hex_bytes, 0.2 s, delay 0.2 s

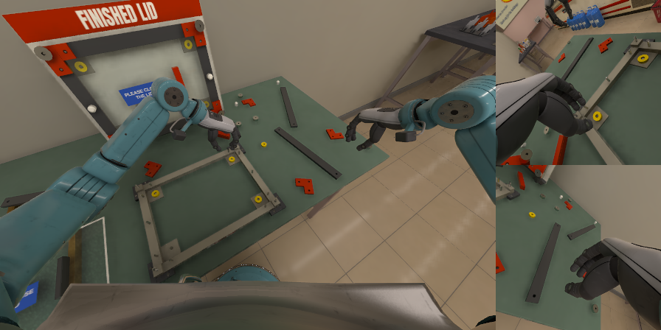R 321 362 337, 0 100 0, -31 0 95, 22, tips 15 28 125, 24 65 126, 6 65 125. L -74 412 363, 0 100 -1, -96 0 -28, 28, tips 15 -25 125, 24 -68 125, 7 -68 125. Base. Head 0 55. Camera 500, 0 82 57, 100 0 0

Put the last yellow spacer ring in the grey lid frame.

800800800800800800C4180080080080080080080080080079F5D88047FA7FB72BB4A800800800800800800800800800800800800800800
